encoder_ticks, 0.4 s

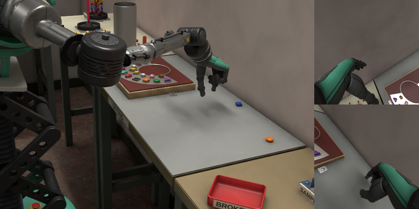R joints 72 64 -69 99 68 -50 17, 588 -265 62, 3 2 -100, 94 34 4, 21, tips 15 22 125, 15 72 126, 6 43 74, -10 40 66, -21 39 59. L joints 104 29 -56 86 60 -103 45, 587 119 370, 0 0 -100, -100 0 0, 96, tips 15 12 123, 21 -106 124, 4 -106 125, -13 -107 122, -28 -104 102. Torso joints 216. Base. Camera -35 -1288 563, 37 83 -42, 92 -39 3
2864,2775,1263,3170,2817,1482,2243,21,15,22,125,15,72,126,6,43,74,-10,40,66,-21,39,59,3227,2382,1412,3025,2734,879,2556,96,15,12,123,21,-106,124,4,-106,125,-13,-107,122,-28,-104,102,216,0,0,2048

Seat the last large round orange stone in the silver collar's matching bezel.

2841,2805,1290,3051,2804,1499,2282,20,15,22,125,15,72,125,6,43,74,-10,40,65,-21,39,59,3227,2381,1411,3025,2733,879,2556,96,15,12,123,21,-106,124,4,-106,125,-13,-107,122,-28,-104,102,216,0,0,2048
